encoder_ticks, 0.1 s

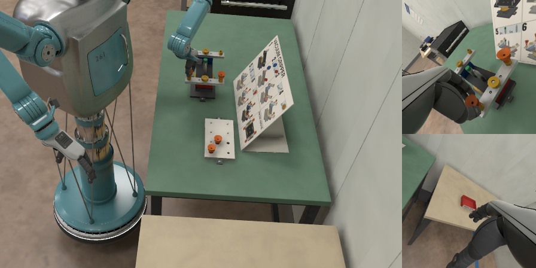R joints 10 143 -42 129 -31 5 157, 338 -455 1153, 0 0 -100, 100 0 0, 96, tips 15 -12 123, 21 106 124, 4 106 125. L joints 102 39 -126 128 -99 99 8, 319 274 1005, 1 0 -100, 15 -99 1, 22, tips 15 -27 124, 21 -64 125, 4 -64 125. Torso joints 414. Base. Camera 973 -1061 2198, -27 63 -72, 88 47 8
2156,3673,1571,3515,1700,2105,3834,96,15,-12,123,21,106,124,4,106,125,3209,2493,620,3502,919,3172,2138,22,15,-27,124,21,-64,125,4,-64,125,414,0,0,2048

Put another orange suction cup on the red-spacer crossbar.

2156,3673,1571,3516,1700,2105,3834,96,15,-12,123,21,106,124,4,106,125,3209,2493,620,3502,918,3171,2138,7,15,-32,123,21,-60,124,4,-62,125,414,0,0,2048
